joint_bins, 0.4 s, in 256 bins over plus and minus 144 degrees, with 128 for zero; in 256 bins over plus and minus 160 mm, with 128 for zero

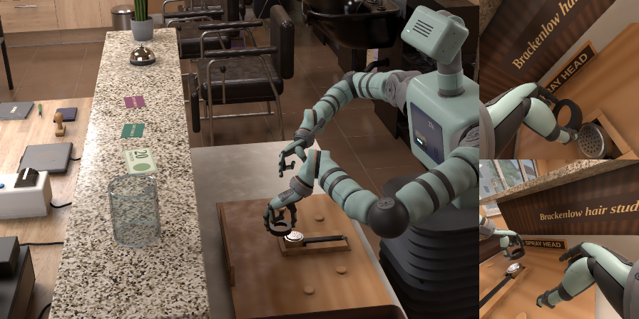R joints 14 76 -21 132 64 -28 87, 433 -181 908, 4 82 -57, 100 -5 0, 49, tips 12 -3 104, 13 81 106, 5 36 63. L joints 77 37 -66 104 71 -105 114, 537 35 871, 0 0 -100, -100 -1 0, 37, tips 13 -5 105, 12 -71 105, 5 -38 54. Torso joints 201. Camera 950 1541 1853, -18 -88 -45, -98 21 -3

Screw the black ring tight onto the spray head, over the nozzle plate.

128 128 128 128 128 128 128 155 128 128 128 128 128 128 128 128 128 126 128 126 134 127 124 134 69 128 128 128 128 128 128 128 128 128 128
